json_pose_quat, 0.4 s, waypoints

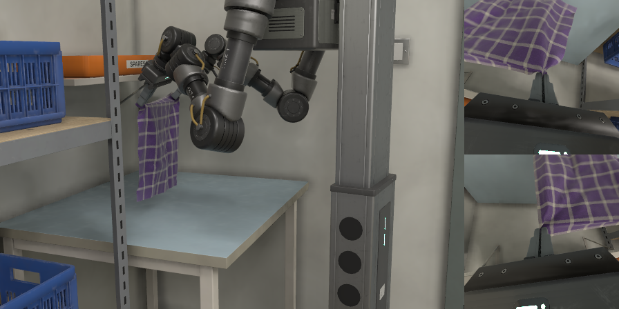R 535 -46 1109, 60 33 -73, -50 86 -2, 2. L 466 205 1112, 64 -2 -77, -11 99 -11, 2. Base. Camera -532 1389 1236, 50 -85 -18, -86 -51 -1
{"right": {"position": [0.535, -0.046, 1.109], "rotation": [0.358, -0.246, 0.897, 0.086], "gripper": 0.002}, "left": {"position": [0.466, 0.205, 1.112], "rotation": [0.340, -0.071, 0.937, -0.035], "gripper": 0.002}, "base": [0.000, 0.000, 0.000]}

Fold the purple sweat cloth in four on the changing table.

{"right": {"position": [0.535, -0.048, 1.108], "rotation": [0.358, -0.245, 0.897, 0.083], "gripper": 0.001}, "left": {"position": [0.465, 0.206, 1.111], "rotation": [0.338, -0.071, 0.938, -0.033], "gripper": 0.000}}
